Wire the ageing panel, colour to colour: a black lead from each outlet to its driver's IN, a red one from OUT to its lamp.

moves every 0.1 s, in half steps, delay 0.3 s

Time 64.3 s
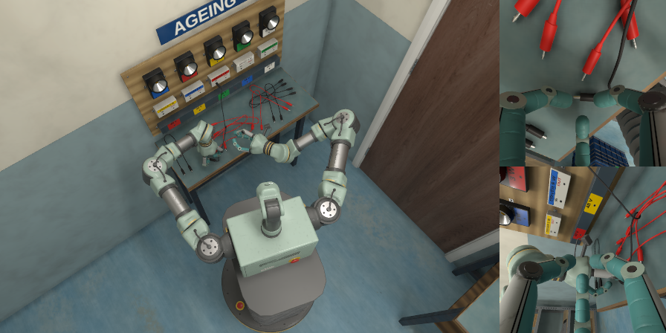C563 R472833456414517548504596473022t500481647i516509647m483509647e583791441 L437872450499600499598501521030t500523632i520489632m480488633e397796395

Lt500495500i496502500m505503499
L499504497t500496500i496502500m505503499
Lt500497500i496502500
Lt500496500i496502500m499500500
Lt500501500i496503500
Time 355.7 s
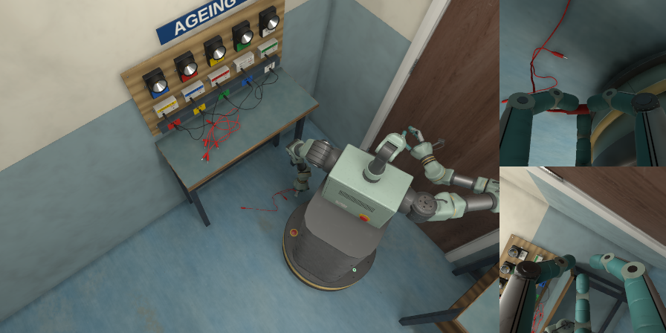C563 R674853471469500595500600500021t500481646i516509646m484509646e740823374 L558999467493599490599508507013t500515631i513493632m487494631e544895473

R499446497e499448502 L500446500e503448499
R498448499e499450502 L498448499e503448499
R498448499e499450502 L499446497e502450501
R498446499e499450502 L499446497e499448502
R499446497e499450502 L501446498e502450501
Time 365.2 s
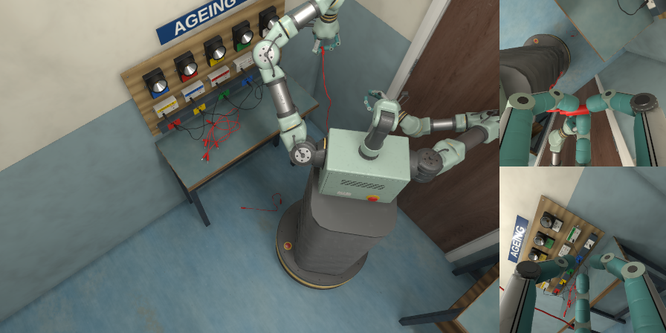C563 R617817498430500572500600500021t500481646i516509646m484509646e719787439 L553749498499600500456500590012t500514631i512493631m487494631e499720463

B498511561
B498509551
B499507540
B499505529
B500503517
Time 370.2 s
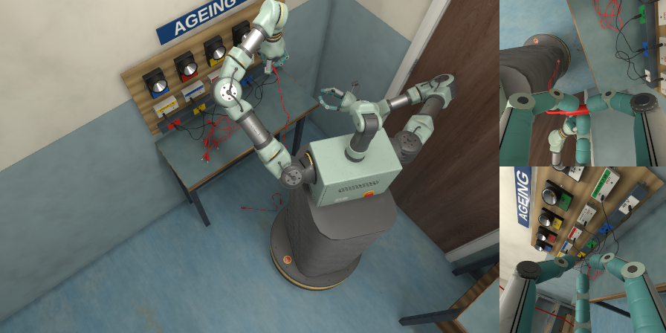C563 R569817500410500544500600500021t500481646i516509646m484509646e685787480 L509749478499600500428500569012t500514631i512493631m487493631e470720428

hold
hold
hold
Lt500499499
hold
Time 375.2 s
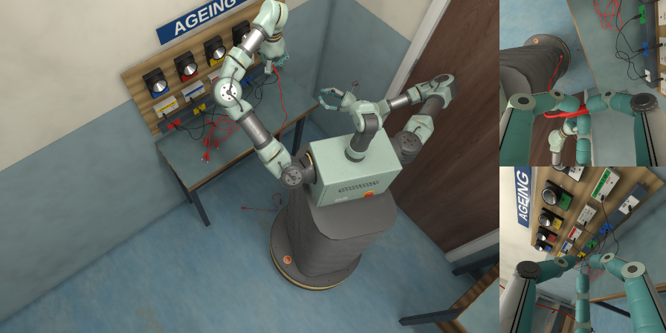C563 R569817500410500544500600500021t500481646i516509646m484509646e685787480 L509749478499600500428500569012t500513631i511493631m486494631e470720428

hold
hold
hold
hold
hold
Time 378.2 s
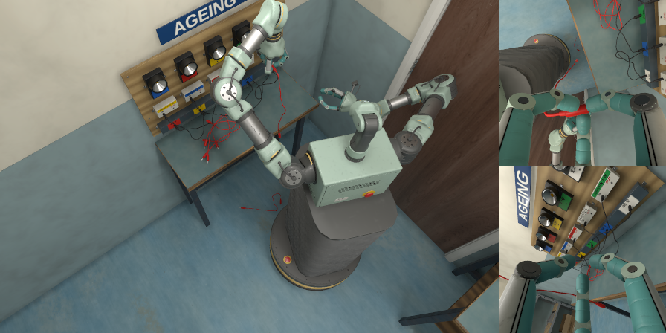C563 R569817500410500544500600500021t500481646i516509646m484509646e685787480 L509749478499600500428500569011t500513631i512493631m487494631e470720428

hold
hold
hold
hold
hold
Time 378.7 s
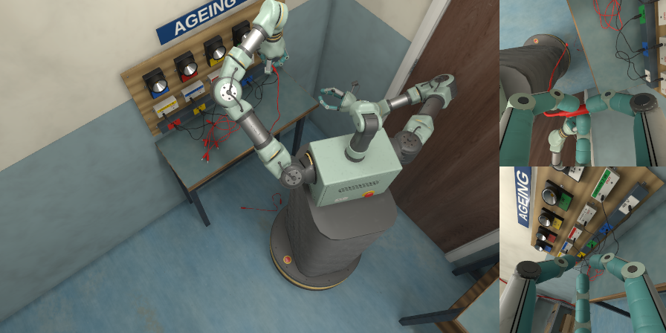C563 R569817500410500544500600500021t500481646i516509646m484509646e685787480 L509749478499600500428500569011t500513631i512493631m487494631e470720428

hold
hold
hold
hold
hold
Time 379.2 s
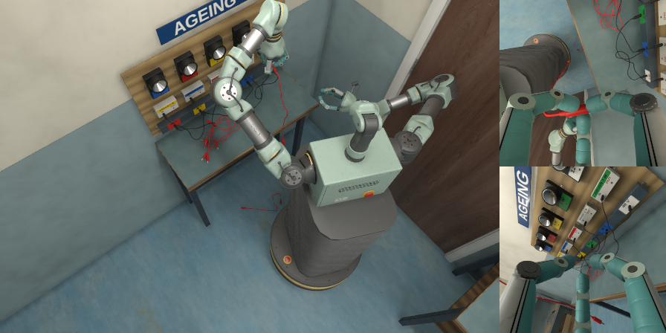C563 R569817500410500544500600500021t500481646i516509646m484509646e685787480 L509749478499600500428500569011t500513631i512493631m487494631e470720428

hold
hold
hold
hold
hold
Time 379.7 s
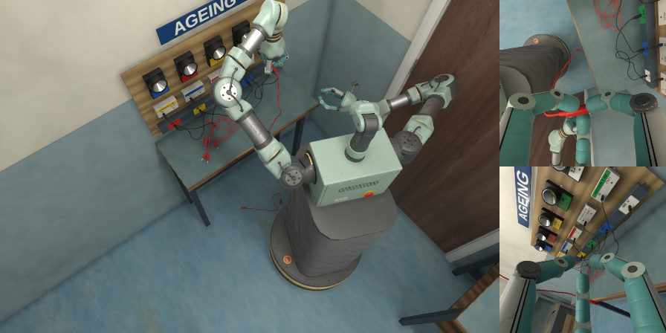C563 R569817500410500544500600500021t500481646i516509646m484509646e685787480 L509749478499600500428500569011t500513631i512493631m487494631e470720428

hold
hold
hold
hold
hold
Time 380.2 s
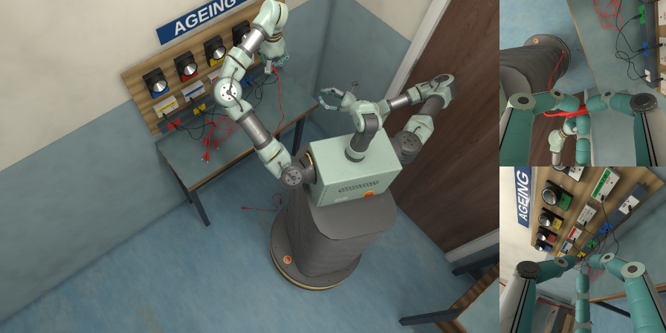C563 R569817500410500544500600500021t500481646i516509646m484509646e685787480 L509749478499600500428500569011t500513631i512493631m487494631e470720428

hold
hold
hold
hold
L499498497
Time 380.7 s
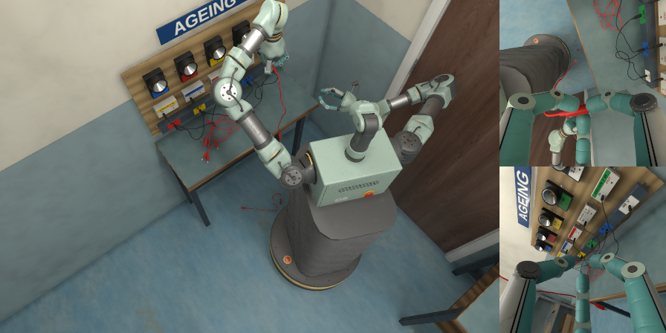C563 R569817500410500544500600500021t500481646i516509646m484509646e685787480 L509749478499600500428500569011t500513631i512493631m487494631e470720428

L495498503500502500500
L491498508500504500500
L483496520500506500500
L476496530500510500500
L468496542500514500500
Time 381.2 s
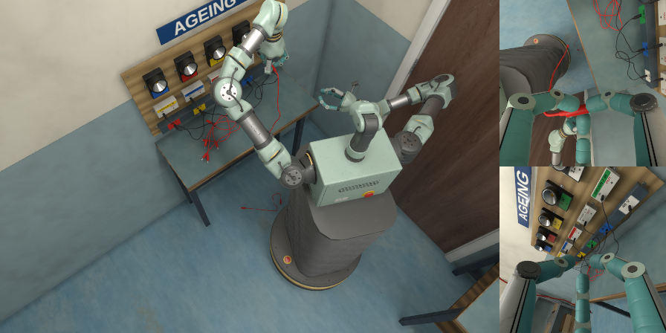C563 R569817500410500544500600500021t500481646i516509646m484509646e685787480 L508749479499600500428500570011t500513631i512493631m487494631e470720428

L463496551500516500500
L460496554502516501500
L457496556502516501500
L458494554502518501500
L458494554500518500500
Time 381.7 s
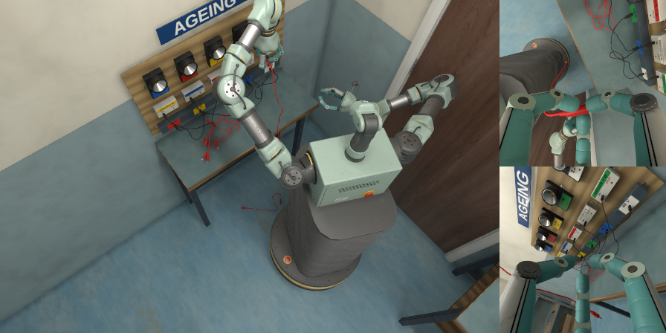C563 R569817500410500544500600500021t500481646i516509646m484509646e685787480 L502748487500600500435500576011t500513631i512493631m487494631e474719431

L460494554500518500500
L460496554500516500500
L460498554500516500500
L460500553502516501500
L469508547502516501500
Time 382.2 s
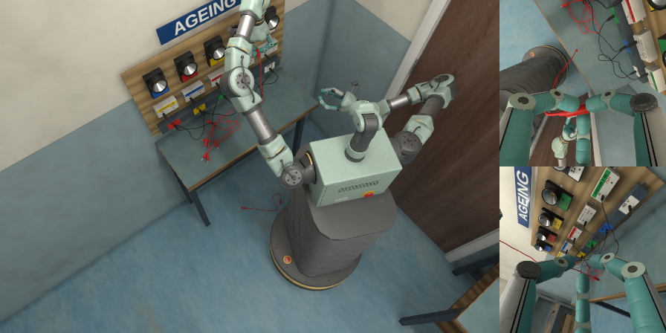C563 R569817500410500544500600500021t500481646i516509646m484509646e685787480 L494748498500600500444500583011t500513631i512493631m487494631e480718436

L479520540502514501500
L494540527500510500500t500498498i496499498m507503496
L507560517
L520576509500498500500
L530584505502490501500
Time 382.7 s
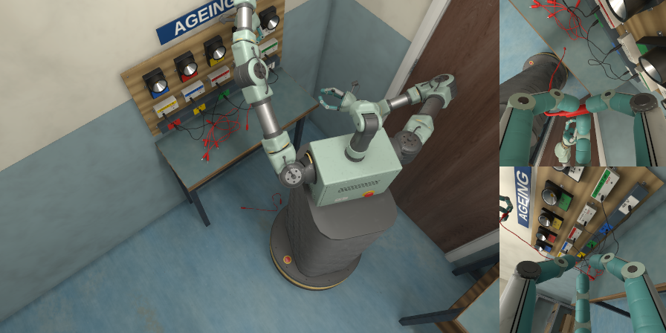C563 R569817500410500544500600500021t500481646i516509646m484509646e685787480 L487750511500600500454500589011t500513631i512493631m487494631e491723448

L542590507502480501500
L551594510503472499500
L559598512501464498500
R498498499 L561602513501458498500
R490502499503500499500 L561604513500454500500e487574540
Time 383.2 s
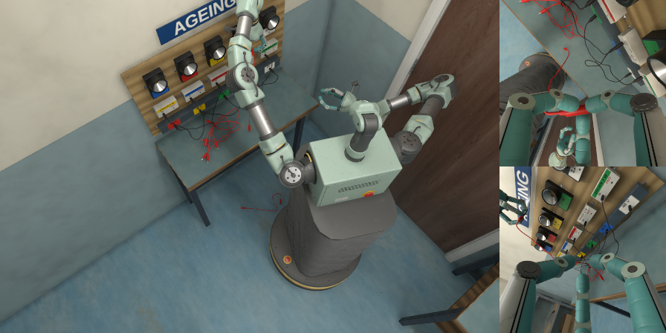C563 R569817500410500544500600500021t500481646i516509646m484509646e685787480 L491765514499600500451500587011t500513630i512493631m487493631e481729447

R479506502 L557604512500452500500
R456514505508502496500 L550606507500452500500
R436520509510502495500 L541610502501452498500
R414528515515504492500 L533614496503450499500
R400534517518504491500e383528558 L525618493503450499500
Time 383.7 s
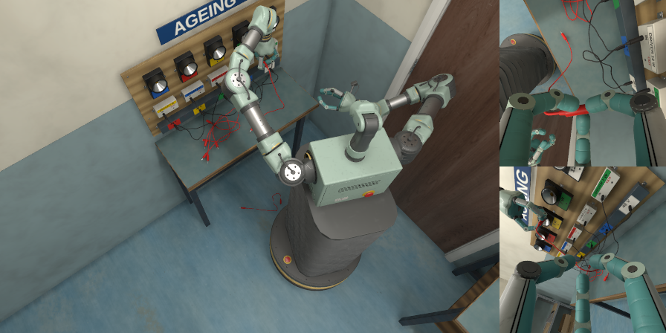C563 R567818501410500544500600501021t500481646i516509646m484509646e682788482 L505789517499600500426500567011t500513630i512493631m487493631e476746455

R392538518518506491500e372532554 L522618490500448500500
R392536518518504491500e373530544 L522616490500450500500
R398534516518504491500e383530532 L520608490500454500500
R414528515515504492500e403526522 L519594491501460498500
R436522509513504493500e424518514 L515570492501468498500
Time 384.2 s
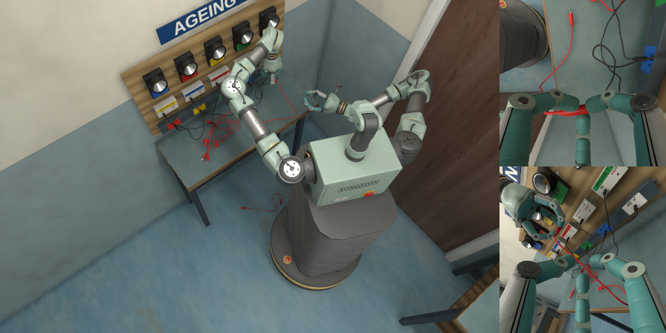C563 R551824504411500546506599511021t500481646i516509646m484509646e664793492 L511812517500600500408500539011t500512630i512493631m487493631e472759458

R458514506 L510546495501478498500
R479506502 L506522495
L503508497
R499498497
hold
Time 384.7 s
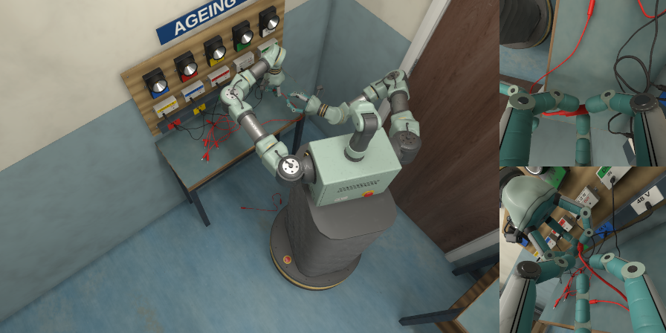C563 R533830508412500548511597521021t500481646i516509646m484509646e644798496 L515831516500600500401500512011t500513630i512493631m487493631e471773460

hold
hold
hold
L501496498
hold
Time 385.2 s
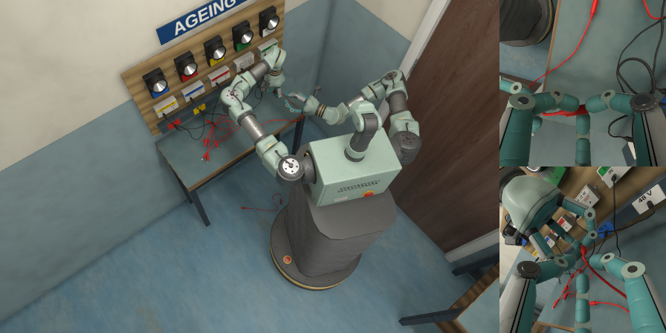C563 R532831508412500548511597521021t500481646i516509646m484509646e643798497 L515833516501600500401500510011t500513630i512493631m487493631e471774460

hold
R492496504503498497500 Lt500499500i495498498m506504497
R482496511504496495500
R468496521507494492500
R459498525507492490500 Lt500499499m507504495
R456498526507494492500
R460498521504496495500t500503500i497498500m502499500
R471498514503498499500t500504500i496498500m503498500 Lm506502497
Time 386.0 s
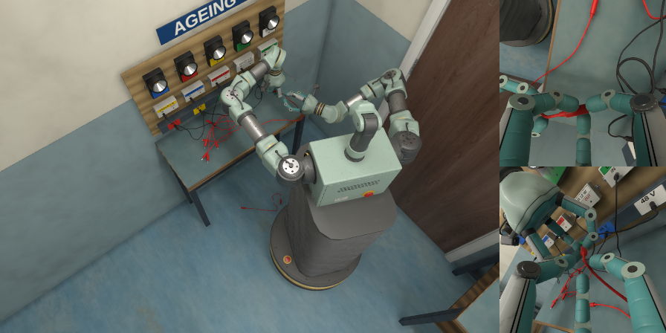C563 R528831510411501546514596524021t500481646i516509646m484509646e639795498 L515833516500600500401500510012t500513631i511492631m486494632e471774460

R479498508i496498500
R489498503t500504501i496497500m503498501
Rt500504501i496497500m503498501
Rt500504500i496497500m504498500
Rt500506500i500500499m505497500
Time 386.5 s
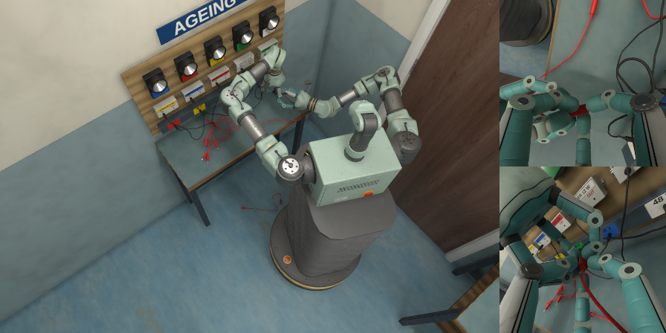C563 R521831514410503544516595527014t500485646i513508647m487508646e633794498 L515833516501600500401500510012t500513630i511492631m487493631e471774460

Rt500501499i500500499m505497499
Rm506496499 Li496500498m507503496
Rm507495499
Rt500504499i498499499m504497498
Rt500508497i494496497m507495495
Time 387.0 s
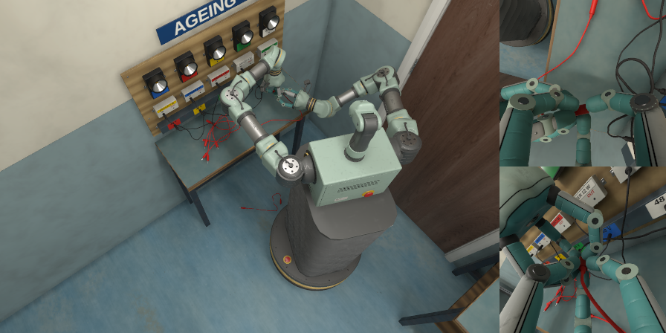C563 R521831514410503544516595527010t500487648i512507647m489507648e633794498 L515833516500600500401500510011t500513630i511493631m487494631e471774460

Rt500511495i490494494m510493492
Rt500511495i489494494m512492492
Rt500508497i493496497m508493495 Li498499499m506502497
Rt500507497 Lt500499500i499500500m502501499
Lt500501500i501500500m499500500
Lt500502500i502498500m498499500
Lt500504500i503497500m497498500
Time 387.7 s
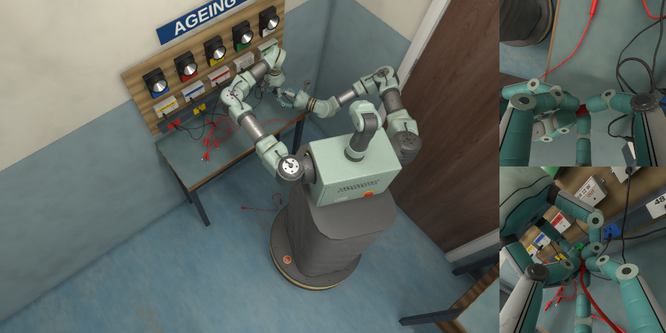C563 R521831514410503544516595527007t500488647i511507646m492506647e633794498 L515833516501600500401501510011t500513630i511494631m487494631e471774460

Lt500505500i504497500m496497500
Lt500506501i508494501m495496501
Lt500505501i508494502m497497501
Lt500503501i508494502
R501496498i494495496 Lt500502501i506495502
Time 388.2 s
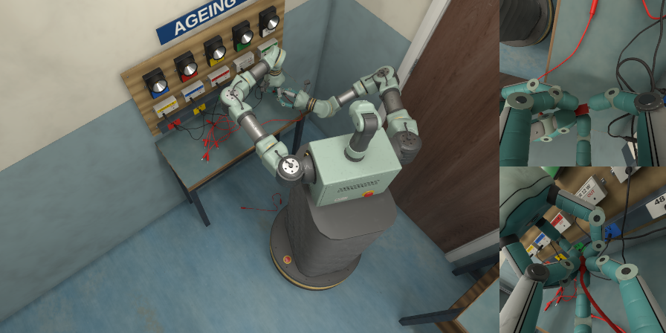C563 R521831514410503544516595527007t500488647i511507646m491506647e633794498 L515833516501600500401501510021t500519631i515492631m482491632e471774460

hold
Li501498501m499499500
L501496498i498501500
L496494501i496502500
L488488505
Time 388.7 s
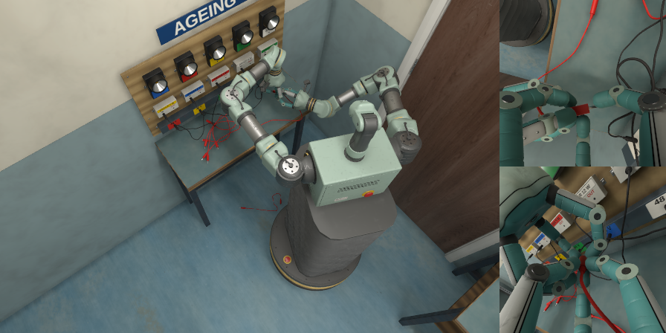C563 R521831515410503544516595527007t500488647i511506646m492506647e633794498 L515833516501600500401501510032t500523632i523486633m481489632e471774460

L481474507i497502499
L477458507
L476448497499498502500i499501500
L472452481499494502500
L459478451500490500500
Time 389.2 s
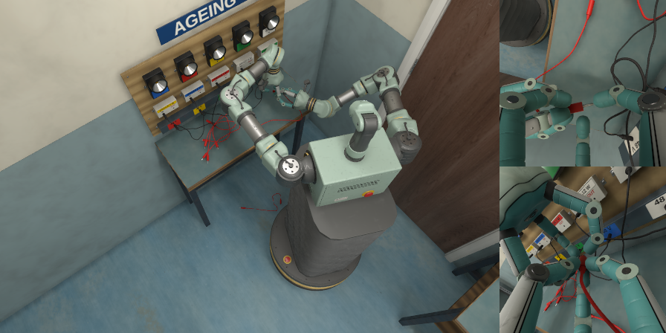C563 R520831515410503544516595527007t500488647i511506646m492506647e633794498 L512829517501600500401501510030t500523632i520489632m480489632e471772460

R501496498 L441514427500484500500
R492494504497506501500 L429554413500480500500i501500500
R481490513494512505500 L428584415500478500500
R463480530488524511500 L439608426500478500500
R450472547484534516500e430526495 L450624438500478500500
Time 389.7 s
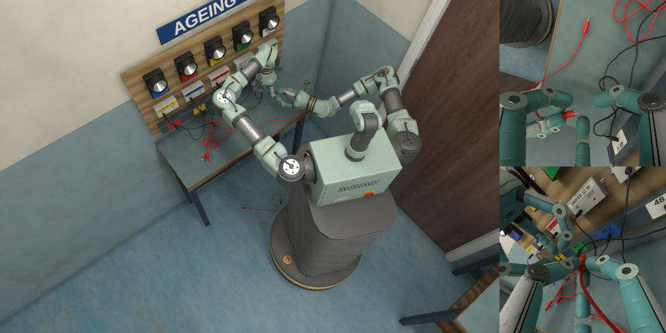C563 R521831515410503544516595527007t500488647i511506646m492506647e633794498 L502827508500600500400500502029t500523632i519489633m480489632e460771451

R434464563480546523500 L462632448500478500500
R425460573478552524500 L466628454500480500500
R424462577478550524500t500509496i492494496m509492494 L473602464500484500500
R429466574479544521500t500510495i491493495m510491493 L481572473500488500500
R442476564485532514500 L492536485
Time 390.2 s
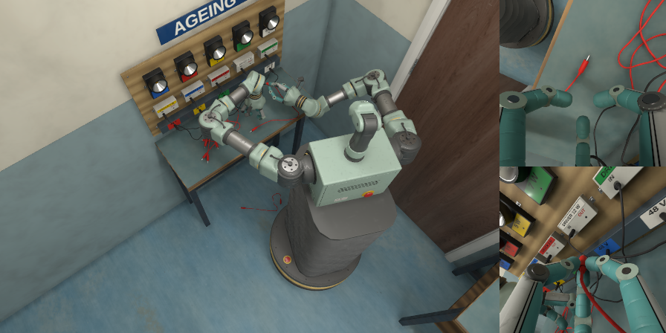C563 R509826526424499565509599512007t500488647i511506646m492506647e618800497 L491854494500600500401500486030t500523632i520489633m480489632e449788438

R456482553491520510500i491493494
R471490539 L503500499
R483494526
R492494512t500507497i494495497m507494496e480488496
hold
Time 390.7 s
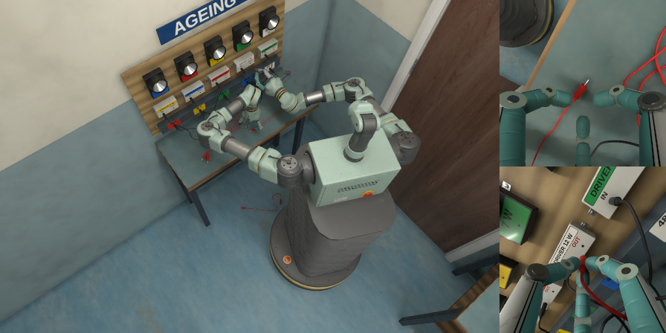C563 R497821540441500581500600500007t500488647i511506646m492505647e600803492 L488863491500600500402500481030t500523632i520489633m480489632e447794435

hold
Rt500508496m507493495
hold
hold
hold
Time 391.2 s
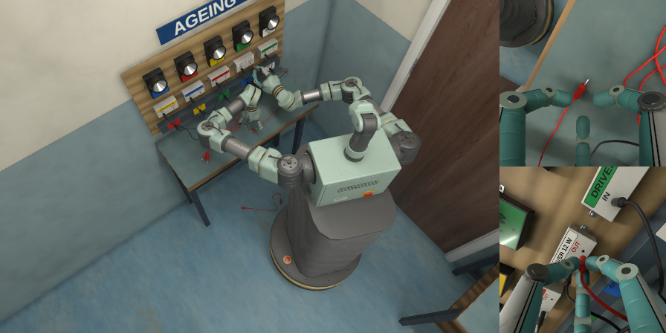C563 R496821542441500581500600500007t500488647i511506646m491506647e598802491 L488863491500600500402500481030t500523632i520489633m480489632e447794435

R505496497 L504496499
hold
hold
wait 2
Rt501511494i489492493m512491492
Rt501516491i483488488m518488487
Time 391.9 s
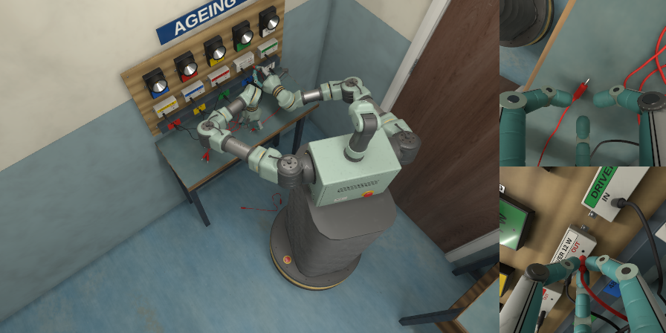C563 R496821542441500581500600500007t500488647i511506646m491505647e599802491 L488863491500600500402500481030t500523632i520489633m480489632e447794435

Rm518487487
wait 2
R497500501503502503500 L503506499500502500500
R494502506507504504500 L502518501500504500500
R489502509507502504500 L502536501500508500500
R490500512505502504500 L499546502500508500500
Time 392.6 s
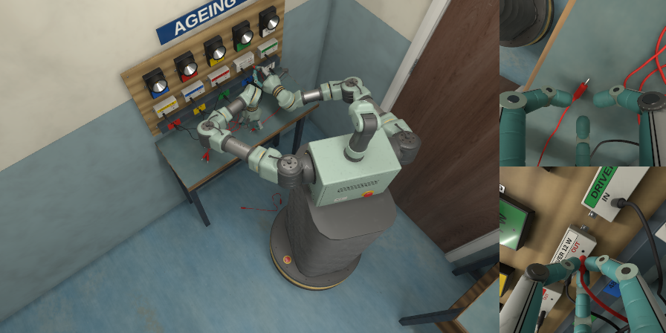C563 R496821542441500581500600500006t500488647i510506646m492505647e598802491 L488863491500600500402500481030t500523632i520489633m480489632e447794435

R491498514 L499548502
R491496514i482490489m519489487 L502542501499504502500
R490498518 L503530499
R487498521 L503520497t500496500i496502500m503502500
R485500527t500517491i481489487m520487485 L501510498t500495500i495502500m504502500
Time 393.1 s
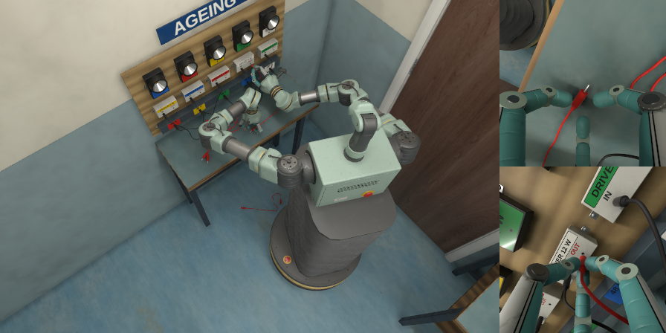C563 R493822545442495581497600504006t500488647i510506646m492505647e594804489 L488872492501600500401500485030t500523632i520489633m480489632e449799435

R483498528t500518490i479488485m522486483 L503506499i495502500m504502500
Rt500520488i477486483m524485481 L500504500t500496500i495503500m504502500
Rt500521487i476486482m525484480 Lt500497500i495503500m504502500
R503498505t500522487i476486483 L499502502t500497500i500501500m504502500
R508496496m524485481 Lt500496500i501499499m500499500
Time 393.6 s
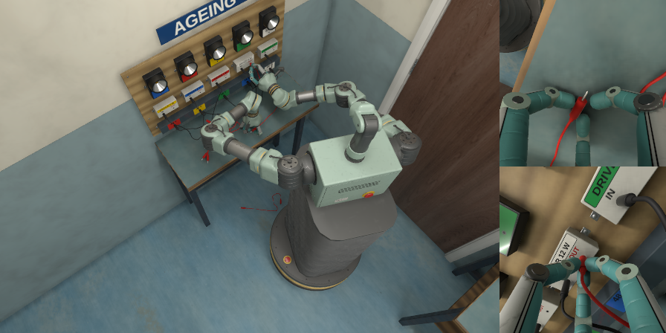C563 R491822548442495581497600505005t500488646i510506645m493505646e590803487 L488876492500600500401500486020t500518632i515491633m483491632e449801436

R508494494 Lt500500499i498501499m501500500
Lt500499498i494503497m503502498
Lt500498498i491505496m506504497
R506496495t500520489i479487485m521486484 Li491505496m506504496
Rt500519489i480488486 Lt500497498m506502497
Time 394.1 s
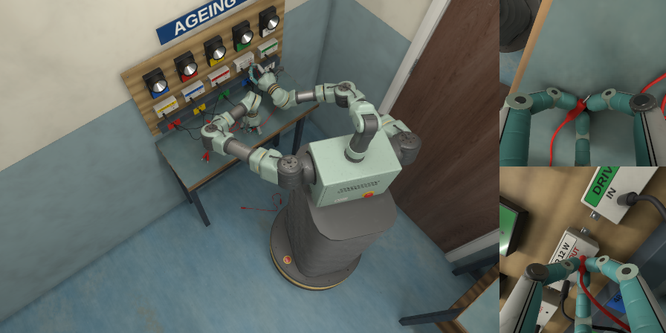C563 R491822548442495581497600504005t500488646i510506645m494505646e592803488 L488876492500600500401500486015t500514632i514492632m487492632e449801436

Li493504496
Rt500521488i477486484m523485482 Lm505500498
Rt500522487i476486482m524485480
Ri476486483m524485481
Rt500516491i483489488m517489487
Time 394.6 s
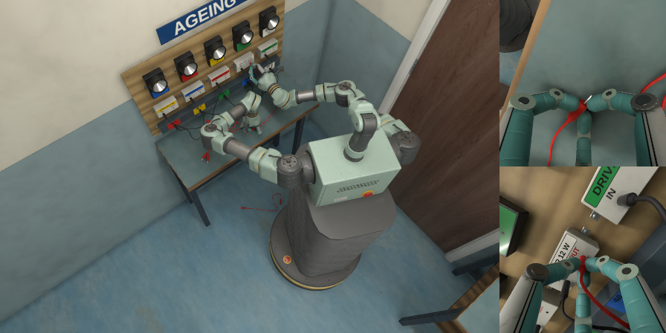C563 R491822547442495581497600504005t500488647i510506645m493505646e592803488 L488876492500600500401500486011t500514631i512493632m488495631e449801436

Rt500504497i495497497m503497496
Rt500495500i504502501m493503501
Rt500494500i506503501m492503501
Rt500495500i506503501m492503501
Ri503501500m495502500 Li494505496m505499497
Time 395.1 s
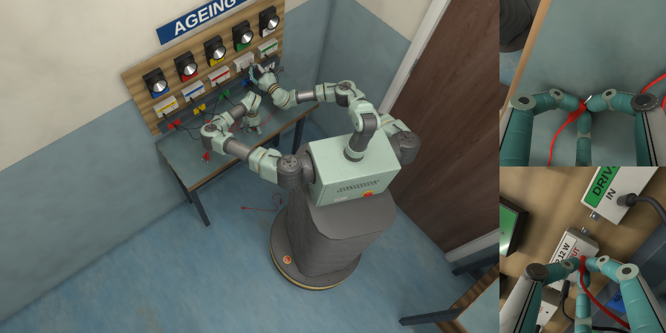C563 R491822548442495582497600504009t500486646i511507646m491506646e592803488 L488876492500600500401500486011t500514631i512493632m488495631e449800436

Rt500499500i501500500m499501500
R503496499t500501500
Rt500501500
R503496497
R507496492
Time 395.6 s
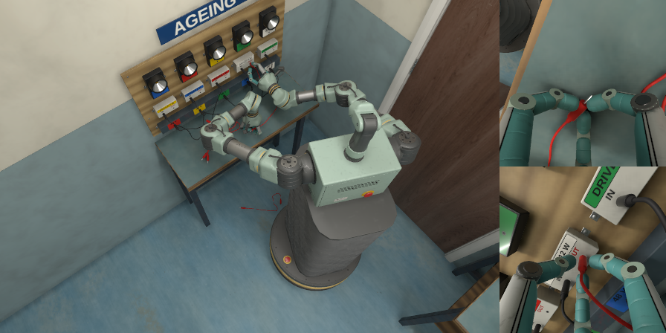C563 R491822547442495582497600504020t500482646i516509646m484509646e592803488 L488876492500600500401500486011t500514631i512493632m488494631e449801436

R513496485t500498500i501501500m499501500
R524498470
R538498451t500499500 Li494505496m505499499
R556500429497496501500m499500500e559514519 L503492499
R571502415497492501500 L503482499
R586506406492484504500 L504462501500504500500
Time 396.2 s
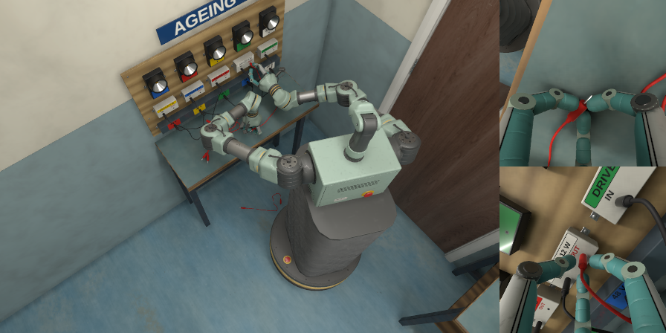C563 R493822544442495581497600504022t500481646i516510646m484510646e596805490 L488876492500600500401500486011t500514631i512493632m488494631e449801436

R600516403489474507500 L509440505500510500500
R614522404484462512500 L517416512500522500500
R620530406479454514500e662498513 L527400521500536500500
R615532413476452516500e658492504 L538386531500552500500
R602528423479454514500e640490494 L547380538500564500500
